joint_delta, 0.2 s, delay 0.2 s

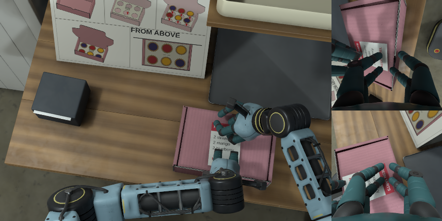R joints 41 9 -42 63 58 -68 39, 558 12 96, 12 56 -82, 98 -22 0, 9, tips 18 -12 132, 19 12 131, -19 12 131, -19 -12 131. L joints 37 14 -72 99 15 -91 75, 444 -4 95, 43 3 -90, -90 -6 -43, 32, tips 21 31 134, 19 -17 131, -19 -16 132, -19 14 130. Torso joints 820. Base. Camera 168 51 1255, 32 9 -94, 23 -97 -2

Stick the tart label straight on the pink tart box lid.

R504551542502581449380512t500494500i500506500m500507500r500495499 L497508457533392501549479t498485496i500504499m500503498r500499499 B500500500
